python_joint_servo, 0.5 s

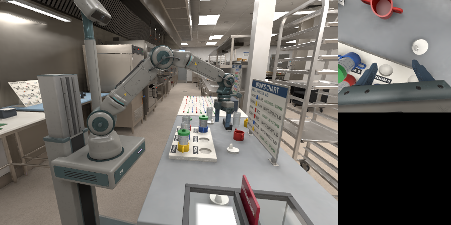R joints -26 39 5 75 -3 67 -3, 587 290 129, -1 0 -100, 55 -83 -1, 82. Torso joints 499. Base. Camera 537 -639 422, -25 93 -26, 97 25 0
arm.servo_j([-0.451, 0.683, 0.081, 1.307, -0.048, 1.164, -0.054])
arm.gripper.move(0.082)
torso.move(0.499)
base.move(0.000, 0.000, 0.000)

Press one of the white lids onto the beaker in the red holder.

arm.servo_j([-0.321, 0.795, 0.069, 1.261, -0.051, 1.097, -0.193])
